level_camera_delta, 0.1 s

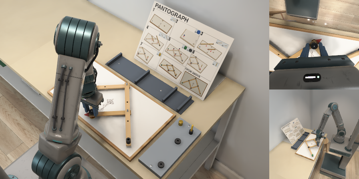R -196 1000 750, 0 100 0, -88 0 47, 33. Camera 1853, -1 76 65, 100 2 0

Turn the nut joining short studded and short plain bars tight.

R500500499500470500500
